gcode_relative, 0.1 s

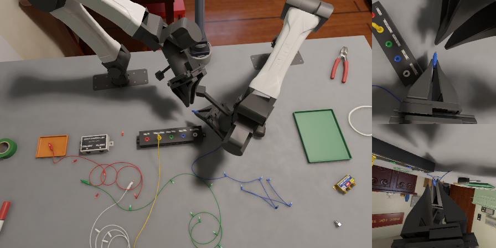R 234 -79 71, 75 35 -56, -60 73 -34, 19. L 271 -54 59, -40 -48 -78, -72 69 -5, 7. Camera 597 -158 713, -41 8 -91, 16 99 1

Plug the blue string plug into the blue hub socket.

T1 G91 G1 X-0.4 Y-1.4 Z0.4 A0.1 B0.2 C-0.4 S18.6
T2 G91 G1 X0.0 Y0.0 Z0.0 A0.0 B0.0 C0.0 S0.0
